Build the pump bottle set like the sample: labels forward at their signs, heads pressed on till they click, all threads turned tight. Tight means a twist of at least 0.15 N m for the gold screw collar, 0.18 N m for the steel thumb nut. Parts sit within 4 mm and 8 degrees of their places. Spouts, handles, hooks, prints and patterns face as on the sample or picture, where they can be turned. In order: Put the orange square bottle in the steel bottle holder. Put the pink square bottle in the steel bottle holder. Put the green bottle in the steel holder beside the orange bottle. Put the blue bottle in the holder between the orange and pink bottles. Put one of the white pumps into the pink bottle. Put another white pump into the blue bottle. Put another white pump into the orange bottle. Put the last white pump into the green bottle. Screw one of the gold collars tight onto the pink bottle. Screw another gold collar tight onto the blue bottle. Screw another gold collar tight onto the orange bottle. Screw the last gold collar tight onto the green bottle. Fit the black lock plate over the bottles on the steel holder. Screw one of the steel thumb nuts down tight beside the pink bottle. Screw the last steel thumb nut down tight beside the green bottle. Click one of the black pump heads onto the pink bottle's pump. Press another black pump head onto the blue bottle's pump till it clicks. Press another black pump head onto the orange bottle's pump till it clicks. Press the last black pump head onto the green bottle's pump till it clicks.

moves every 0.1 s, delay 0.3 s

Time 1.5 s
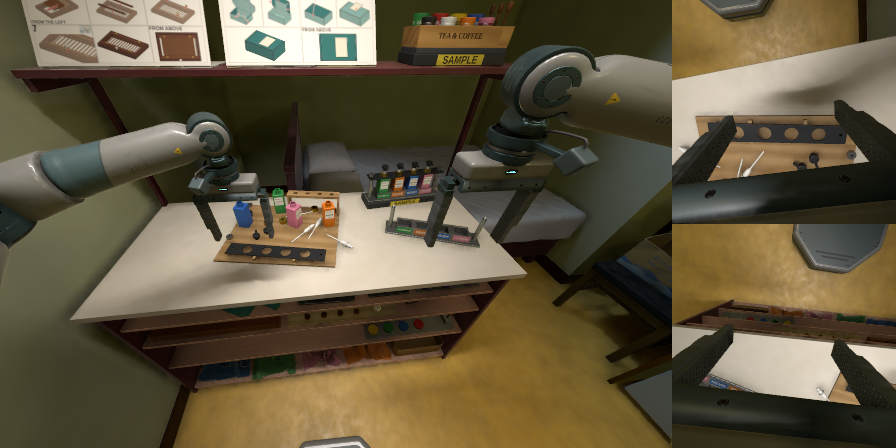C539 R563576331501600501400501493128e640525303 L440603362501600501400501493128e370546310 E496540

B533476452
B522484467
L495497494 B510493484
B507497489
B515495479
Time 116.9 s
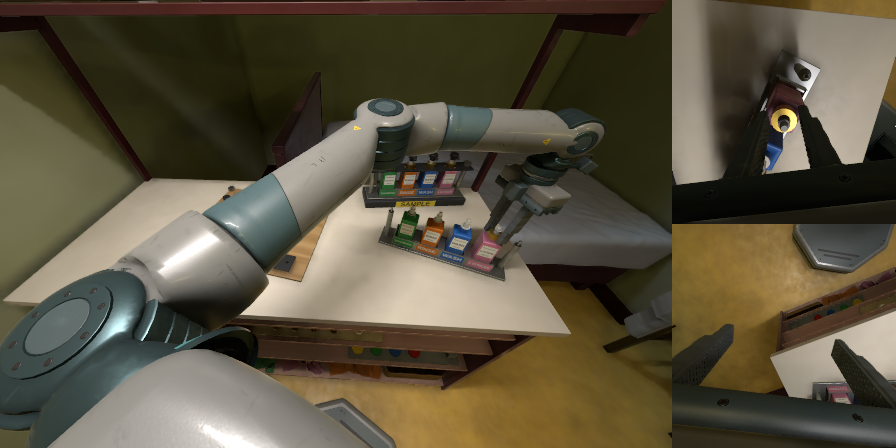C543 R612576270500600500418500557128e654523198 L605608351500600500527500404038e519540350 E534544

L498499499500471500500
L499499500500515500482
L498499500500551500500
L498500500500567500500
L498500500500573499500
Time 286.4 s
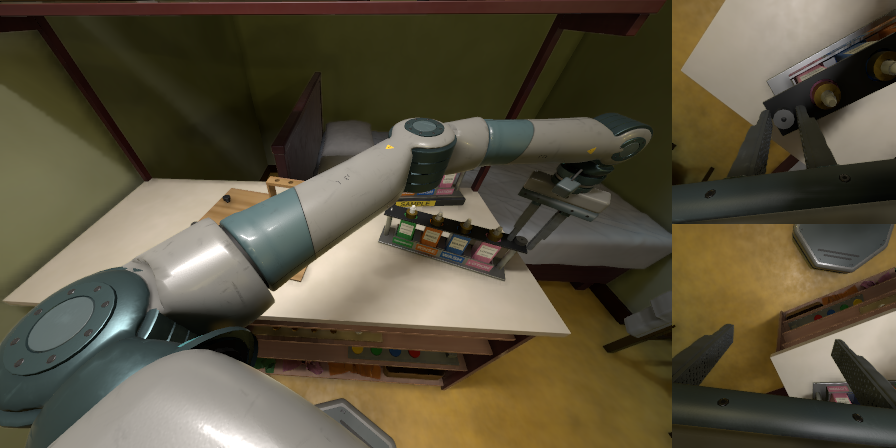C543 R612576270500600500418500557128e653523198 L618608345499600500421500562032e532544337 E534544

L498499500500425499500
L498499500500425500500
L498499500500424500500
L498499499500424500500
L498499499500425499500
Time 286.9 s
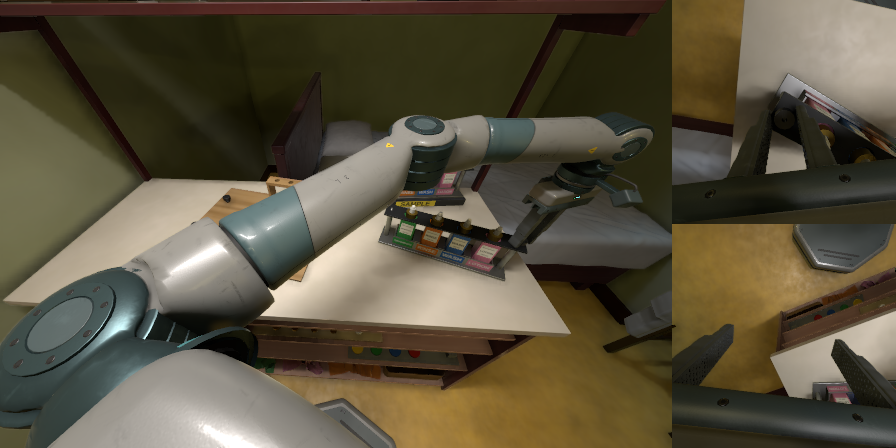C543 R611576270500600500418500557128e654523198 L618608345500600500407500464032e532543338 E534544

L498499499500425499500
L498499499500425499500
L498499500500424500500
L498498500500424500500
L498498499500425500500
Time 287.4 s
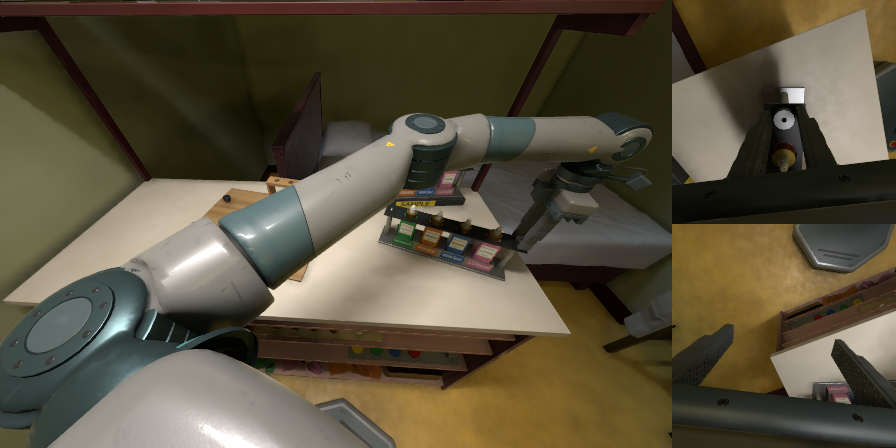C543 R611576270500600500418500557128e654523198 L618608345500600500484500401032e532542338 E534544

L498498499500425500500
L498499500501425500500
L498499500501424500500
L498499499500424500500
L498499499500432500500
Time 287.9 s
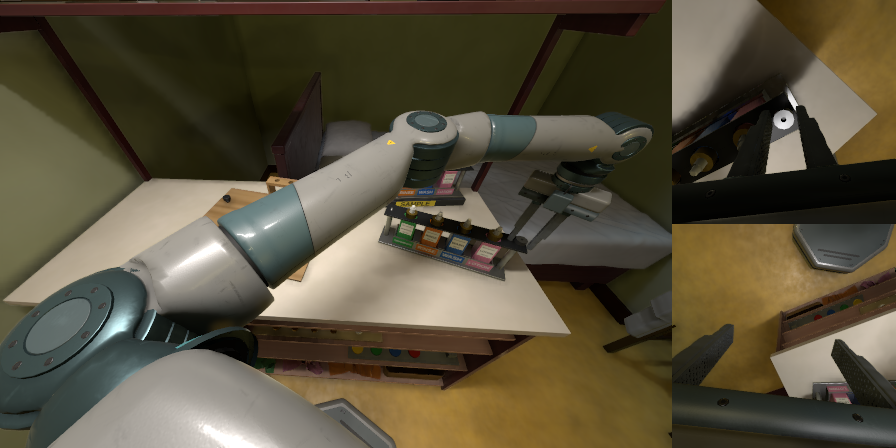C543 R611576270500600500418500557128e653523198 L618608345500600500577500437032e532541338 E534544

L498499499500471500500
L498499500500516500481
L498499499500551500500
L498499499500567500500
L498499499500573500500
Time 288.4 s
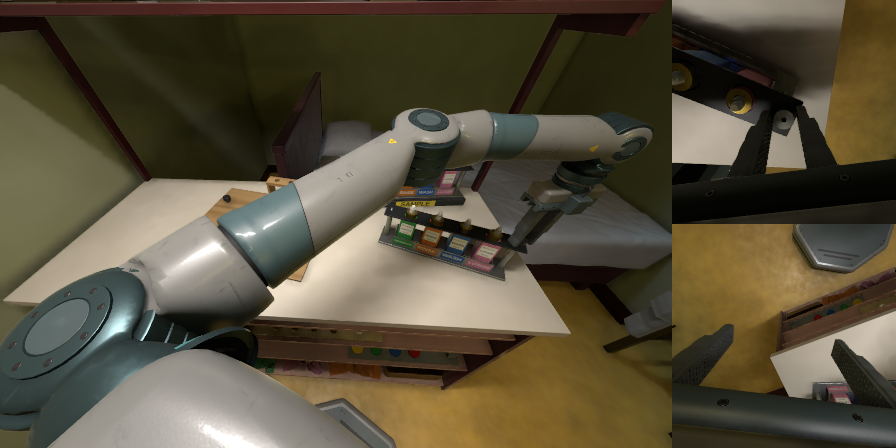C543 R611576270500600500418500557128e654523198 L618608345500600500599500512032e532540337 E534544

L498499499500574500500
L498499499500575500500
L498499499500575500500
L498499500500575500500
L498499500500575500500
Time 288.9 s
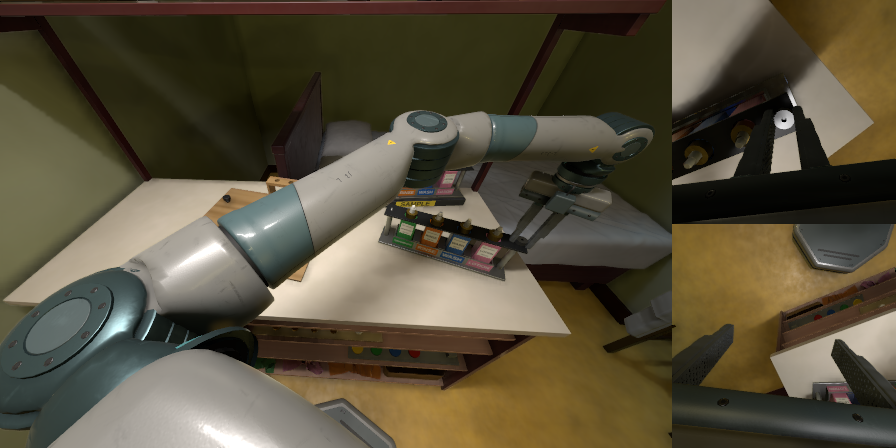C543 R612576270500600500418500557128e654523198 L618608345500600500570500428024e532541337 E534544

L498499500500575500500
L498499500500576500500
L498499500500576500500
L498499500500576500500
L498499500500576500500
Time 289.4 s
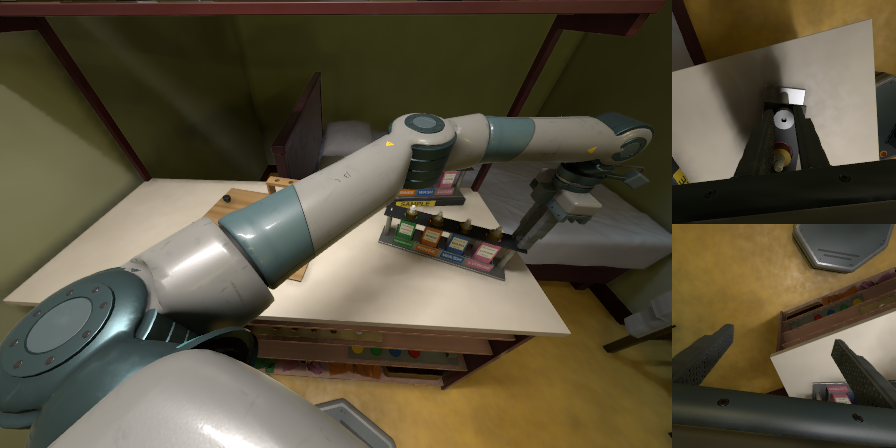C543 R611576270500600500418500557128e654523198 L618608345500600500474500403024e532542338 E534544

L498499500500577500500
L498499499500577500500
L498499499500576500500
L499499499500576500500
L498499499500577500500
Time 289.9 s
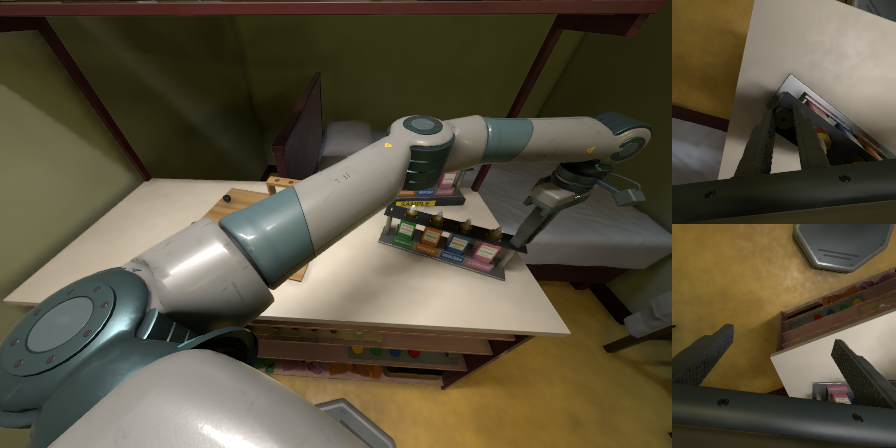C543 R612576270500600500418500557128e654523198 L618608345500600500404500473024e532543338 E534544

L498499499500577500500
L498499499501573500500
L498499499501553500500
L498499499500532500500
L498499499500514500500
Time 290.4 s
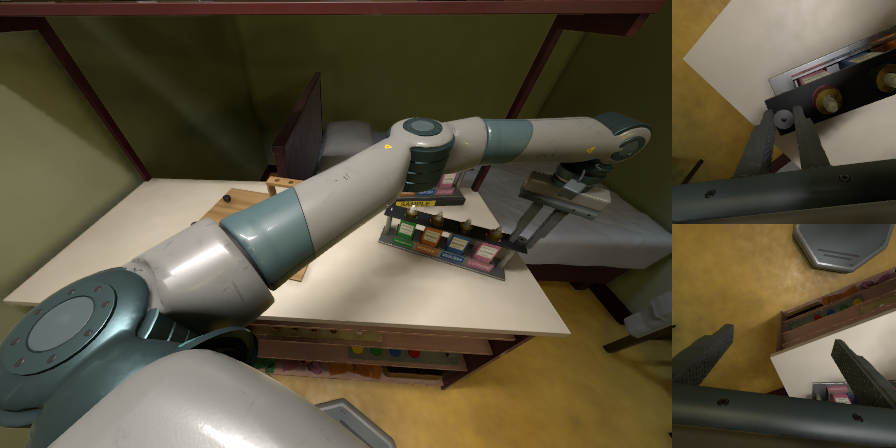C543 R611576270500600500418500557128e654523198 L618608345500600500428500569025e532544338 E534544

hold
hold
hold
L498499500500515500500
L498499500500527500500
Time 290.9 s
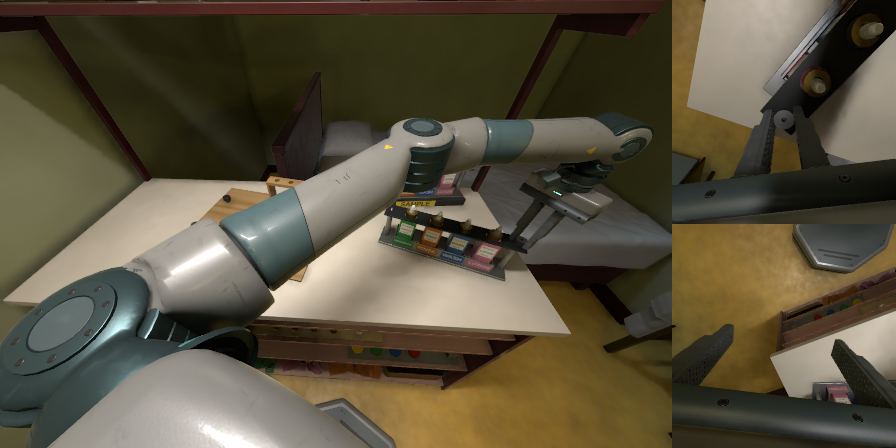C543 R612576270500600500418500557128e654523198 L618608345500600500458500591025e532544338 E534544

L498499500500527500500
hold
hold
L498499499
hold
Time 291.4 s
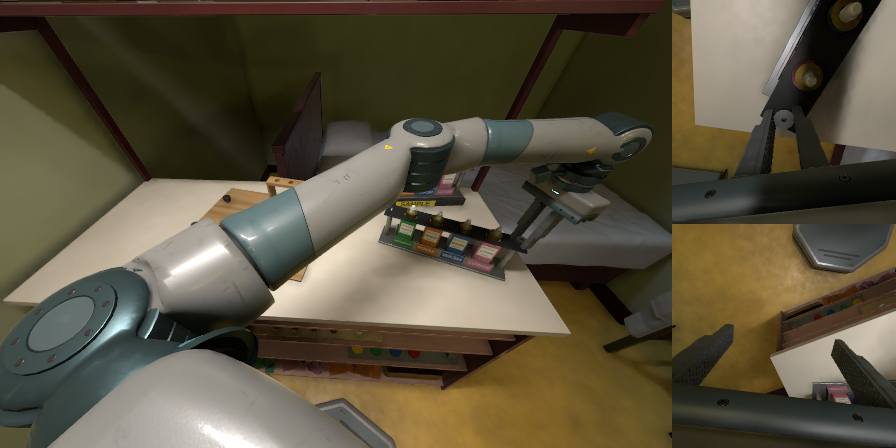C543 R612576270500600500418500557128e653523198 L618608345500600500479500598024e532544338 E534544

hold
L498499499500501500511
hold
hold
hold
L498492500
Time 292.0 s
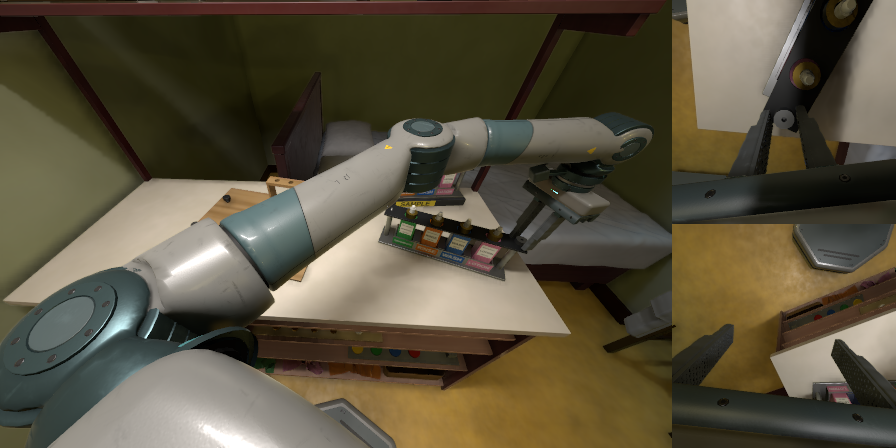C543 R611576270500600500418500557128e654523198 L618608345500600500482500598034e532544338 E534544

L496479500500497500500
L485468502500490500500
L465464505500479500500
L444469510500470500510
L427479513500463499500
L416489514500459500500
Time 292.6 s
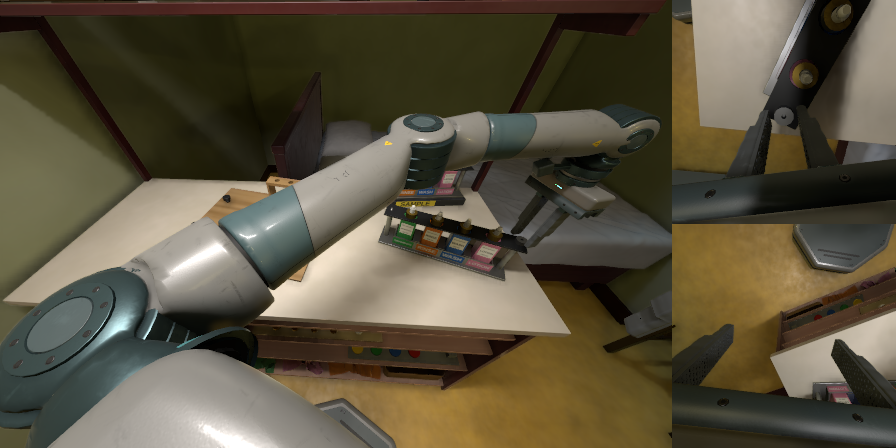C543 R611576270500600500418500557128e653523198 L617603345500600500479500598034e531541338 E534544

L411496514499457500500e420494550
L410498514499457500500
L410499514499457500500
L409500514499457501500
L409500515499457501500
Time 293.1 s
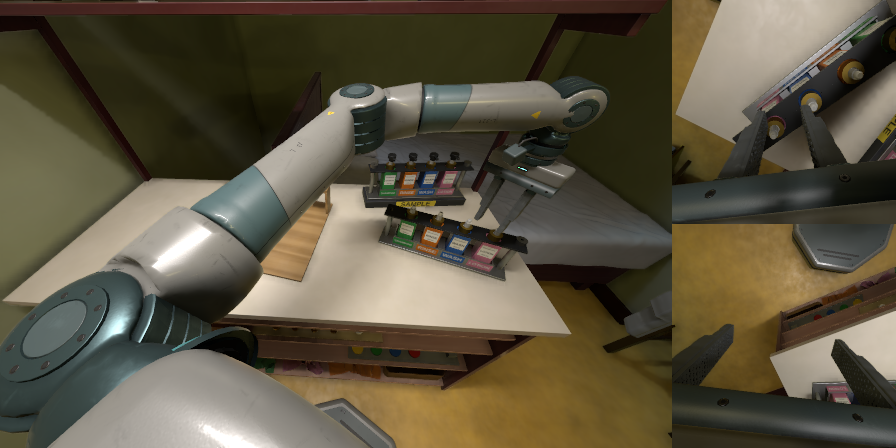C543 R612576270500600500417500557128e654523198 L591596350501600501436500577044e506535359 E534544

L409500515499457501500
L410499515499457501500e414499513
L410499514499457501500e413498507
L410499514499456501500e412499501
L410500514499456501500e412504496
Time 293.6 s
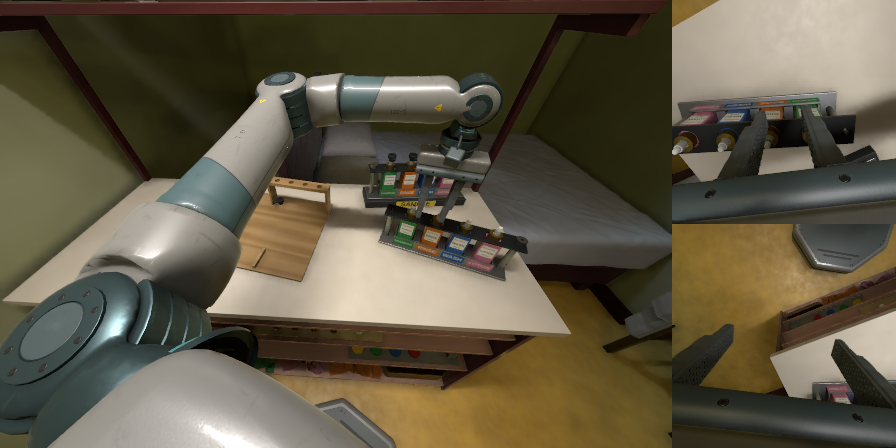C543 R612576270500600500418500557128e654523197 L556595356501600501404500528044e472534371 E534544

L410500514499457500500e411506490
L410500514499457500500e412507484
L410500514499457501500e412507478
L410500514499457501500
L411499514500457501500
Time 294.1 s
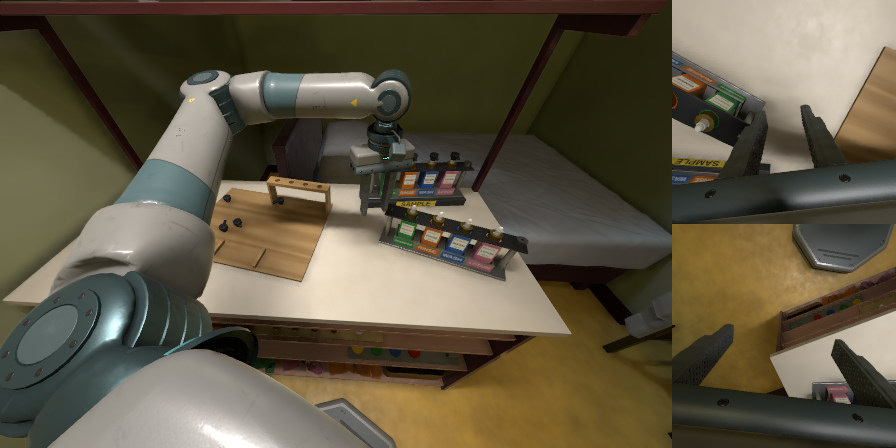C543 R612576270500600500418500557128e654523197 L521595363501600501405501469044e436534372 E534544

L412499514500457501500
L412499514500458501500
L413499514500458501500
L412499514500458501500
L412499514500457501500
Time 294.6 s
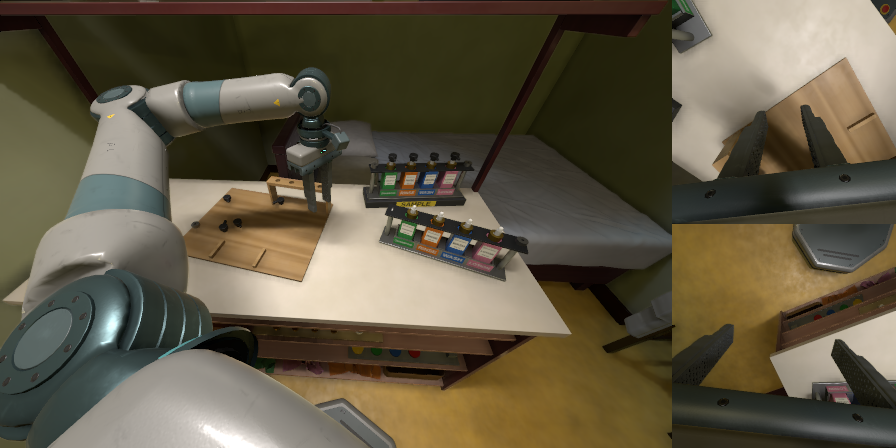C543 R612576270500600500418500557128e654523197 L486595369501600500439501421044e401539361 E534544

L412500514500457500500
L412500514500457501500
L413500514500458501500
L413503514500458501500e466518454
L414509514500458501500e471519456
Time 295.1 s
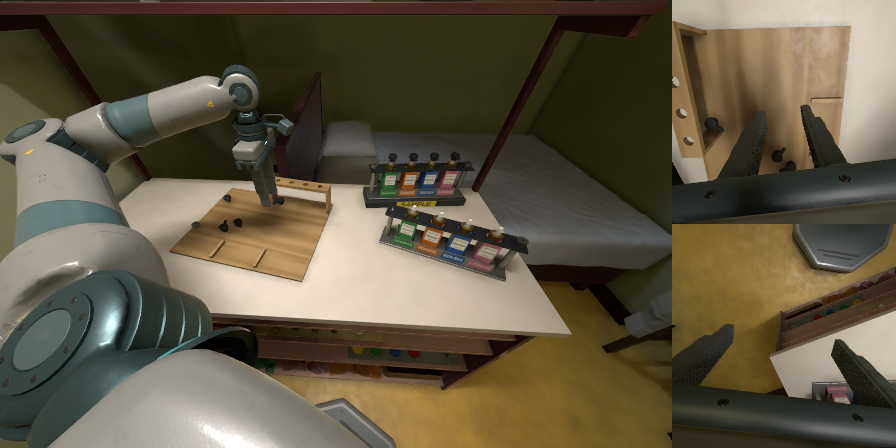C543 R612576270500600500418500557128e655523198 L451595376501600500493500400044e375547342 E534544

L416518513500458501500e475520458
L419528513500457501500
L423538513501457501500
L427547512501458501500
L432550511501459501500e489510475
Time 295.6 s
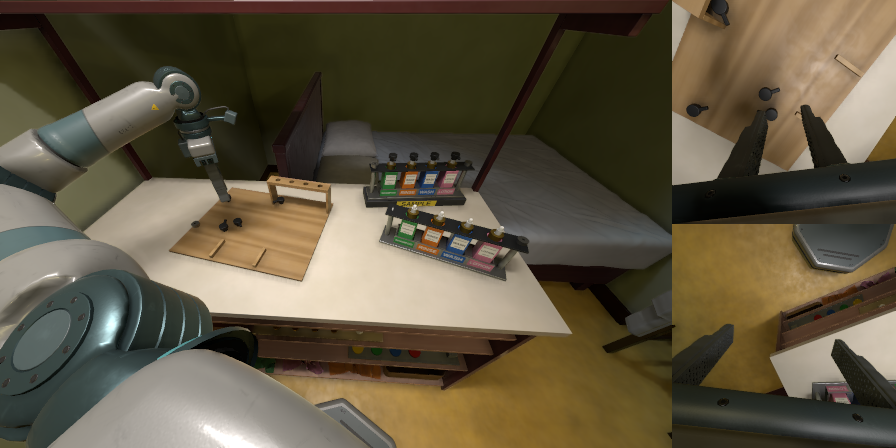C543 R612575270500600500418500557128e655523198 L417598382501600499550499413044e361554323 E534544

L440548510501463501500e492510480
L451542508501469501500
L467534505501477501500
L482525503501485501500
hold
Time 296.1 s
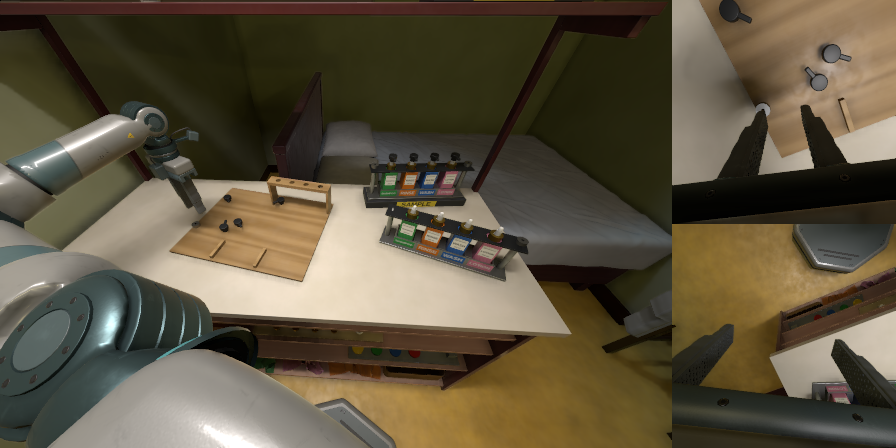C543 R612576270500600500418500557128e655523198 L388616387501600499589499455044e354560310 E534544

L498506500
hold
hold
L500499499
hold
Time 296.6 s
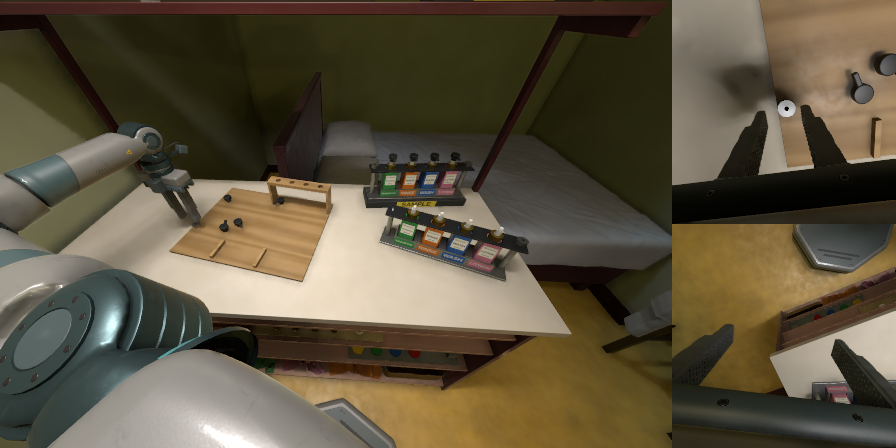C543 R612576270500600500418500557128e655523198 L379626389500600500597500476044e354561308 E534544

hold
hold
L502498498
L503498498
hold
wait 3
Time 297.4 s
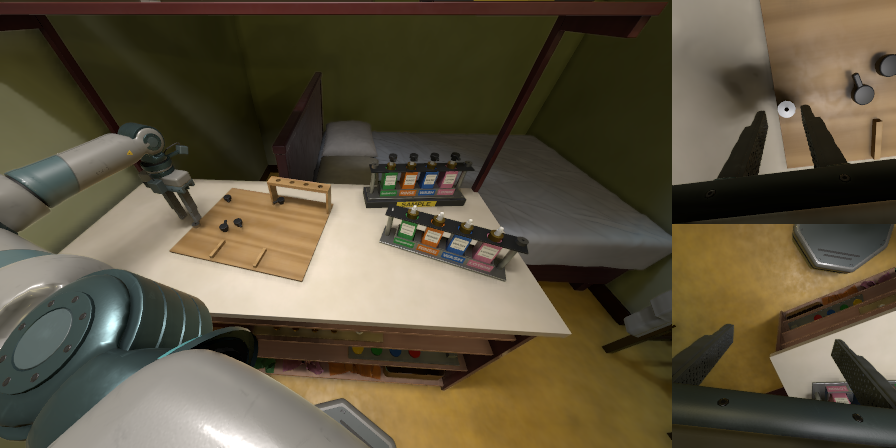C543 R612576270500600500418500557128e655523198 L380626389500600500597500476044e354561308 E534544

L501507499
L502515499
L502521498
L502521499
L501516498
L500510499
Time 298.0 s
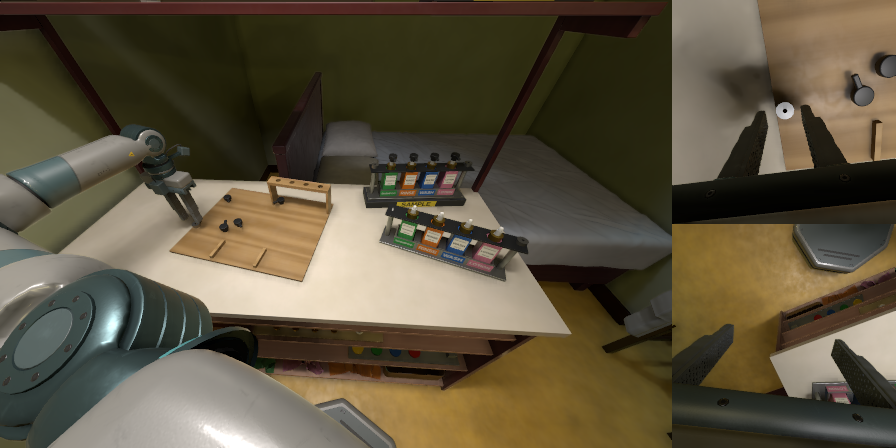C543 R612576270500600500418500557128e655523198 L380628389500600500597500476044e354561308 E534544

L500504499
hold
hold
L500498499500500500460
L500498499500500500460
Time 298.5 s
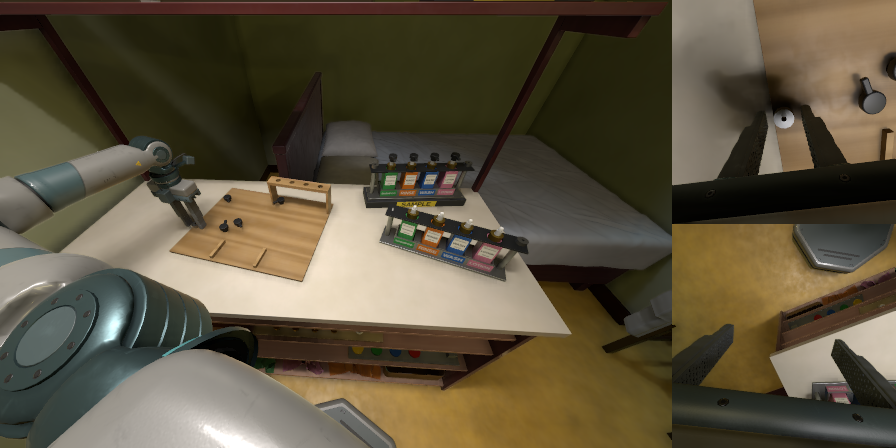C543 R612576270500600500418500557128e655523198 L381634389500600500597500476044e354560308 E534544

L500498499500500500474
hold
hold
hold
L502485498500499500500e501503502
L507471498500497500500
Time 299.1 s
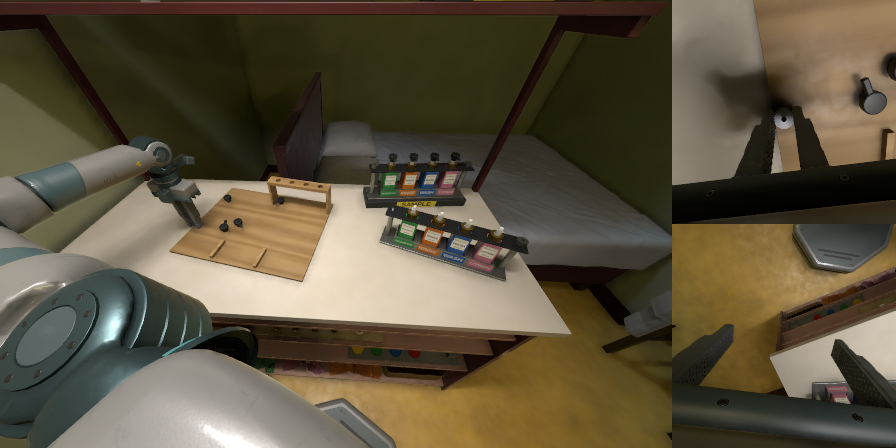C543 R612576270500600500418500557128e655523198 L380634389500600500597500476023e354560308 E534544

L524455497500492500500
L543445496500486500500
L558440496500482500500
L566440495500480500500
L569442494499479500500
L571444494499478500500
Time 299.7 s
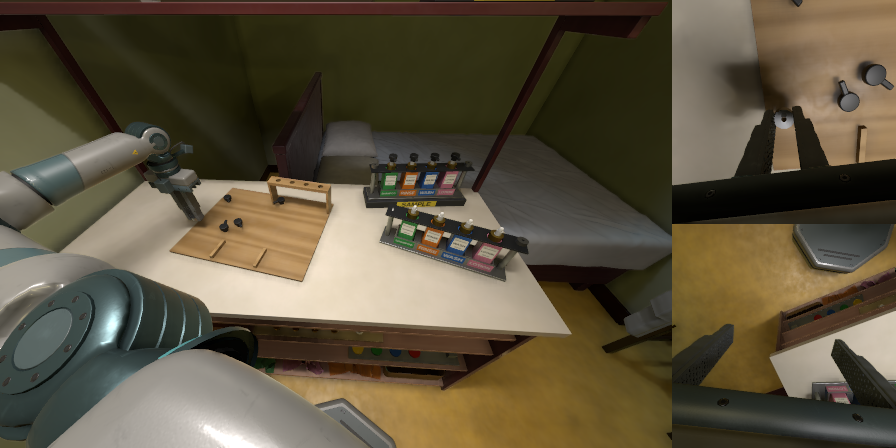C543 R612576270500600500418500557128e655523198 L386623389500600500599500483023e354560310 E534544

L575450494499478500500
L579458493500478500500
L584469493500478500500
L587479493500478499500
L589489493499478499500e545477550
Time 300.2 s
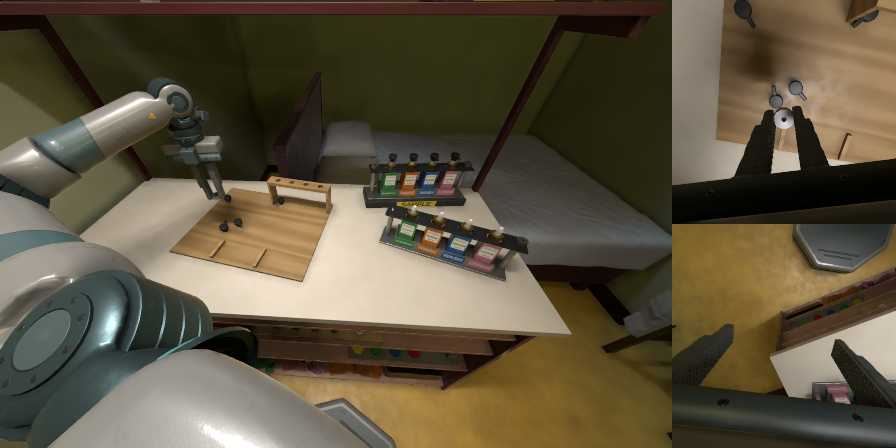C543 R612576270500600500418500557128e655523198 L414601387500600500599500512023e361554324 E534544

L590494493500478499500
L590497493500478499500
L590498493500478499500
L590499493500478499500
L590499493500478499500e571478543
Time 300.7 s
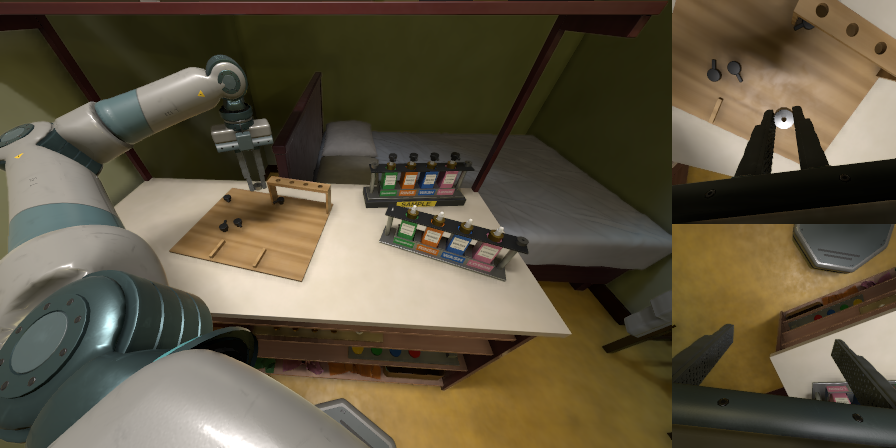C543 R612576270500600500418500557128e655523198 L448592385500600500591500541023e377546344 E534544

L590499493500478499500e575478539
L590499493500478499500
L591499493501478499500
L590499494501478499500
L590499494501478499500
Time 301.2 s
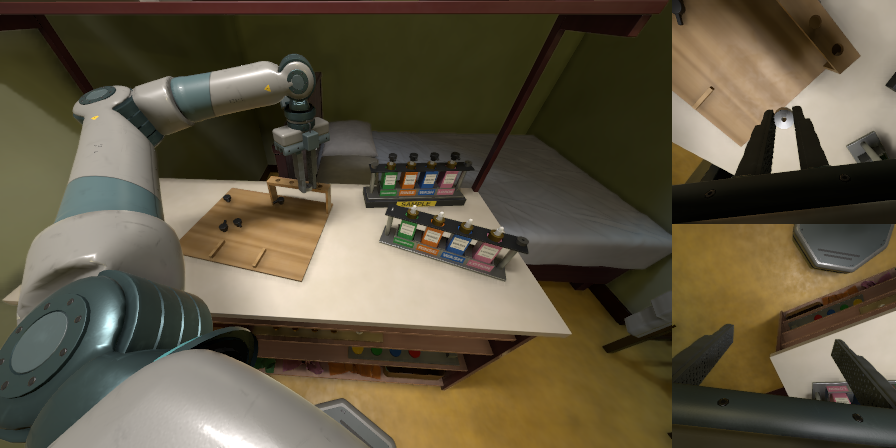C543 R612576270500600500418500557128e654523198 L484592382499600500575501566023e403537361 E534544

L589499494500478499500e586487514
L586499494500479499500
L578500494501481500500
L558504495501485499500
L536508497501490499500
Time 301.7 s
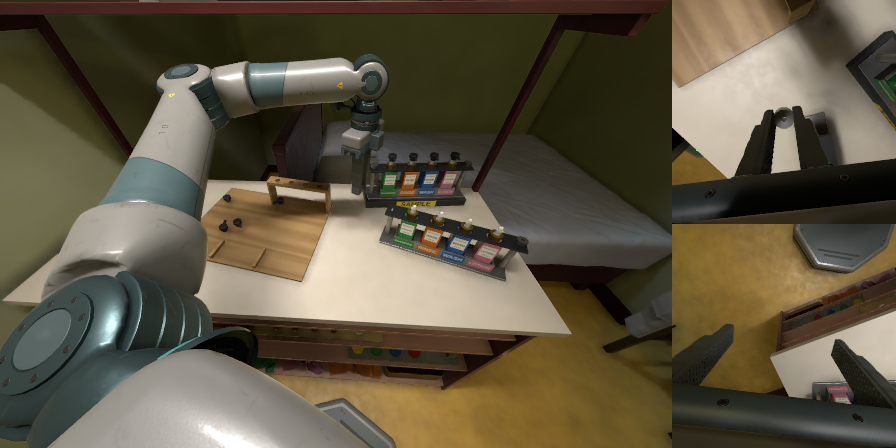C543 R612576270500600500418500557128e654523198 L520592380500600500551500586023e436531371 E534544

L516507499
L505504500500497499500
hold
hold
hold
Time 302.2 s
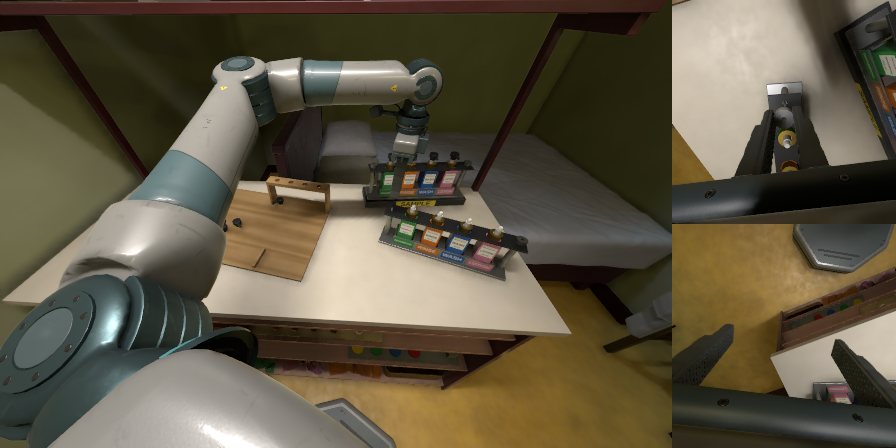C543 R612576270500600500418500557128e654523197 L542594378499600500534500594023e457529372 E534544

hold
L499499499
L498499499
hold
hold
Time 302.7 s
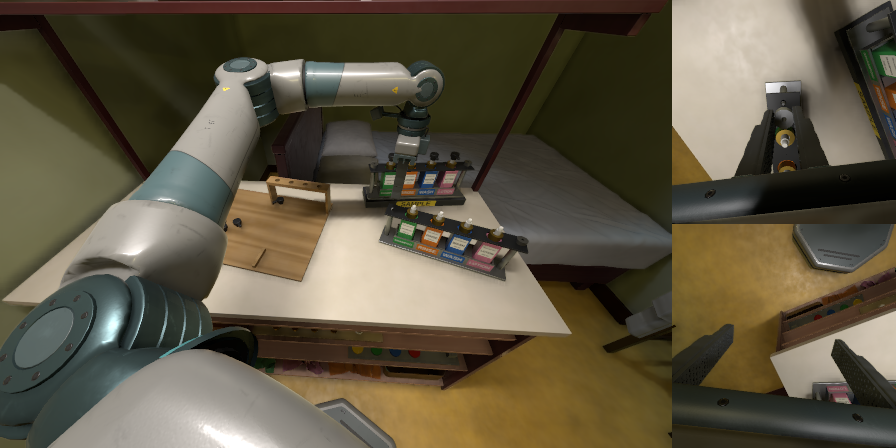C543 R612576270500600500418500557128e654523197 L543595379500600500532500595023e458529372 E534544

L498499500
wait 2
L498514499
L498528498
L498531498
L499523499
L499512499
hold
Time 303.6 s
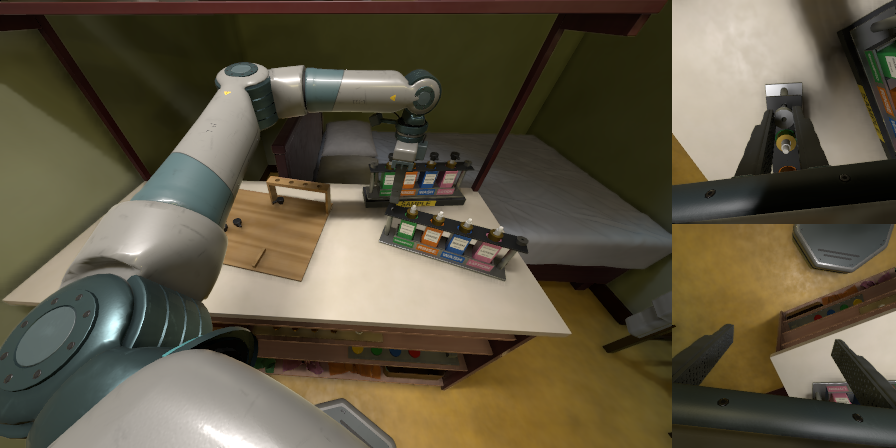C543 R612576270500600500418500557128e654523198 L542600379500600500533500595023e457531373 E534544

hold
hold
hold
L500501500
L500502500
L500504500
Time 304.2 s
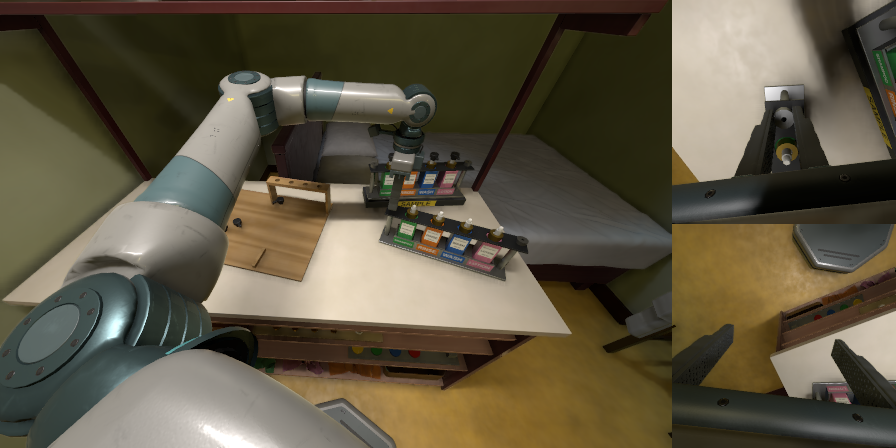C543 R612576270500600500418500557128e654523197 L542604378500600500533500595023e457534373 E534544

L499504500
L499505500
L499505499
hold
hold
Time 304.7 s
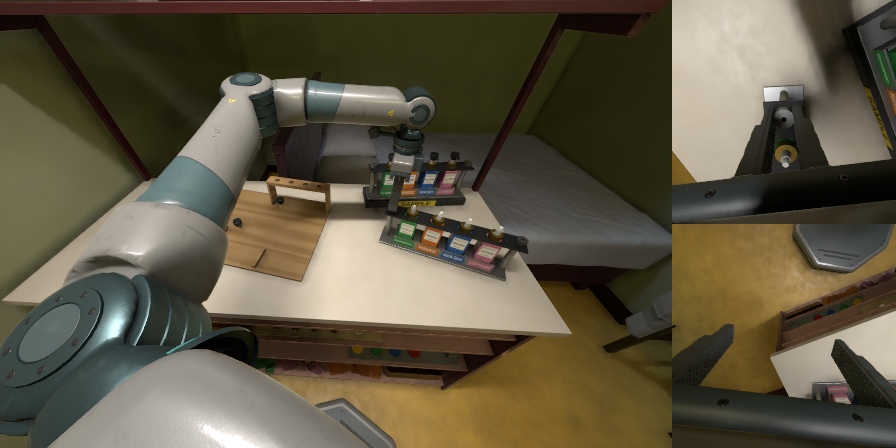C543 R612576270500600500418500557128e654523197 L542606379500600500532500595023e457535373 E534544

L499501500500522500500
L499501500500544500500
L499501500500562500500
L499501499500569500500
L499501499500571500500e503506501
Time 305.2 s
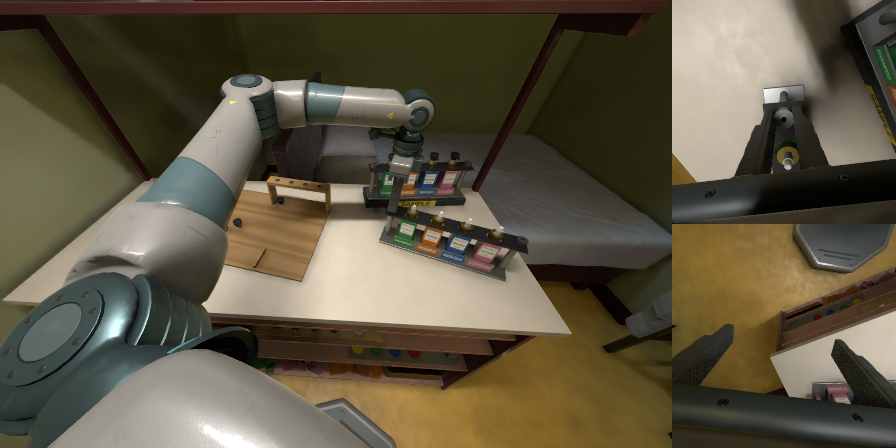C543 R612576270500600500418500557128e654523198 L542607379500600500542500591023e457536374 E534544

L499501499500572500500
L499501500500572500500
L499501500500573500500
L499501500500573500500
L499501499500573500500e502503500
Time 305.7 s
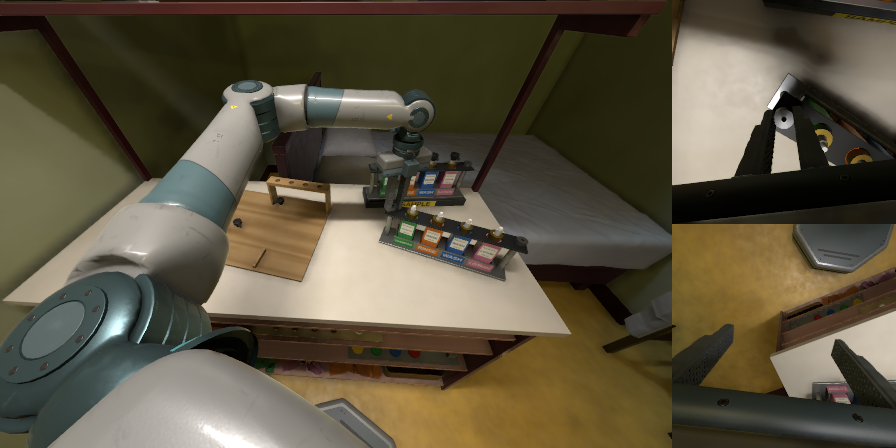C543 R612576270500600500417500557128e654523198 L542607379500600500598500520023e457538374 E534544

L499501499500572500500
L499501499500572500500
L499501499500573500500
L499500499500573500500
L499500499500573500500
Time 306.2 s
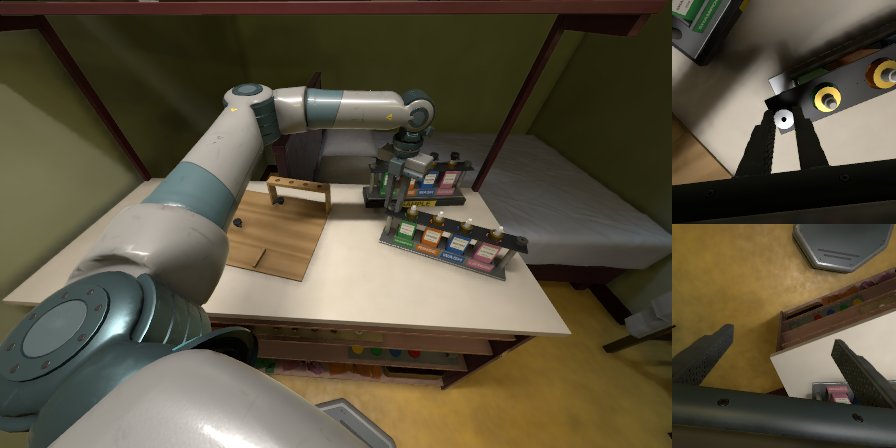C543 R612576270500600500418500557128e654523198 L542607379500600500570500429023e457539374 E534544

L499500499500573500500
L500500499500573500500e502503500
L500500499500572500500
L499500499500572500500
L499500499500572500500
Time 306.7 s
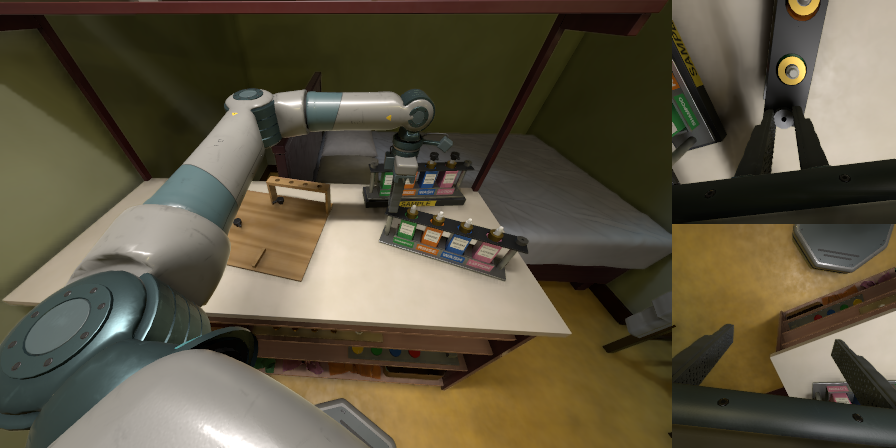C543 R612576270500600500418500557128e654523197 L542607379500600500478500402023e457542374 E534544

L499500499500572500500
L499500499500572500500
L499500499500572500500e502502500
L499500499500572500500
L499500499500572500500
